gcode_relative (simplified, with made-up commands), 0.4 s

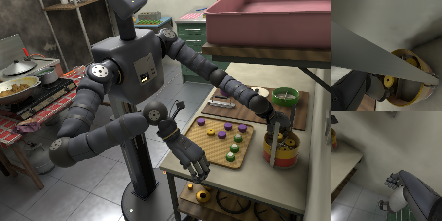R 539 -295 245, 0 0 -100, 100 0 0, 47, tips 15 16 124, 21 78 125, 4 79 125, -12 79 122, -28 81 109. L 668 174 90, -15 19 -97, -80 -60 1, 19, tips 15 -23 124, 16 -71 125, 7 -44 69, -10 -41 61, -21 -40 55. Base. Camera 858 -731 833, -56 62 -55, 79 60 -14

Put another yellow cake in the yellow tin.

T1 G91 G1 X0.0 Y0.0 Z0.0 A0.0 B0.0 C0.0 S47.7
T2 G91 G1 X0.1 Y0.2 Z-7.9 A0.0 B0.0 C0.0 S4.8
